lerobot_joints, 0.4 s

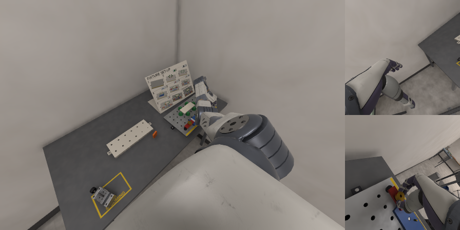R joints 34 32 40 43 -38 -97 102, 360 -721 69, 0 -1 -100, -90 -44 0, 21, tips 13 28 124, 23 64 125, 6 63 126, -10 42 56, -22 42 51. L joints -33 71 82 117 89 -103 9, 331 512 484, 0 0 -100, -100 0 0, 96, tips 15 12 123, 21 -106 124, 4 -106 125, -13 -107 122, -28 -104 102. Torso joints 874. Base. Head -45 50. Camera 103 -53 721, 46 -45 -77, -71 -71 0
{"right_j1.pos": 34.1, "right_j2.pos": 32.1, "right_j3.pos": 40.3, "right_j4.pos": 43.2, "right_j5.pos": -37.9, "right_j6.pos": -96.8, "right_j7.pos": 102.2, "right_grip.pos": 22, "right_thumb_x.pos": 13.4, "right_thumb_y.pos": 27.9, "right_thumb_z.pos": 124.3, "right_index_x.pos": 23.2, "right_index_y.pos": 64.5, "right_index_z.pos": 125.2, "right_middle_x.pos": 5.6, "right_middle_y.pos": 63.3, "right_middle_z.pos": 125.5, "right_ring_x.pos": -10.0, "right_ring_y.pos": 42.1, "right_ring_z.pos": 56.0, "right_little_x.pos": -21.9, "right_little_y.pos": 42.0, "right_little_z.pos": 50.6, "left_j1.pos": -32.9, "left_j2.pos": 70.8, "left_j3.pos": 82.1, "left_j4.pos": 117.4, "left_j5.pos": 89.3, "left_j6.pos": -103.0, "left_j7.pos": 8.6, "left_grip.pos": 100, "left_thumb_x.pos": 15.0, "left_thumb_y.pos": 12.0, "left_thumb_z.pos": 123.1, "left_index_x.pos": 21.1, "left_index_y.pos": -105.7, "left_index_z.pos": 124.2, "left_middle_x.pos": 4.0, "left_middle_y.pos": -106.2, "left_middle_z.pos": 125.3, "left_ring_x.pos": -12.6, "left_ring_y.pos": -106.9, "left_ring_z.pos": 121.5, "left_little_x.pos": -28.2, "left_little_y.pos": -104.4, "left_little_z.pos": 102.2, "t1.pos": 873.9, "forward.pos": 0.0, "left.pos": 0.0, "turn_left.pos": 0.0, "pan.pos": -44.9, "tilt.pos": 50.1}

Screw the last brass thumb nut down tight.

{"right_j1.pos": 40.3, "right_j2.pos": 34.9, "right_j3.pos": 40.4, "right_j4.pos": 33.0, "right_j5.pos": -40.0, "right_j6.pos": -97.9, "right_j7.pos": 111.8, "right_grip.pos": 28, "right_thumb_x.pos": 13.9, "right_thumb_y.pos": 24.0, "right_thumb_z.pos": 124.2, "right_index_x.pos": 23.6, "right_index_y.pos": 68.4, "right_index_z.pos": 125.5, "right_middle_x.pos": 5.6, "right_middle_y.pos": 66.6, "right_middle_z.pos": 126.0, "right_ring_x.pos": -10.0, "right_ring_y.pos": 41.3, "right_ring_z.pos": 56.0, "right_little_x.pos": -21.5, "right_little_y.pos": 42.0, "right_little_z.pos": 50.4, "left_j1.pos": -32.9, "left_j2.pos": 70.9, "left_j3.pos": 82.1, "left_j4.pos": 117.4, "left_j5.pos": 89.3, "left_j6.pos": -102.9, "left_j7.pos": 8.6, "left_grip.pos": 100, "left_thumb_x.pos": 15.0, "left_thumb_y.pos": 12.0, "left_thumb_z.pos": 123.1, "left_index_x.pos": 21.1, "left_index_y.pos": -105.6, "left_index_z.pos": 124.2, "left_middle_x.pos": 4.0, "left_middle_y.pos": -106.2, "left_middle_z.pos": 125.3, "left_ring_x.pos": -12.6, "left_ring_y.pos": -106.9, "left_ring_z.pos": 121.5, "left_little_x.pos": -28.2, "left_little_y.pos": -104.4, "left_little_z.pos": 102.2, "t1.pos": 873.8, "forward.pos": 0.0, "left.pos": -0.1, "turn_left.pos": 0.0, "pan.pos": -44.8, "tilt.pos": 50.1}
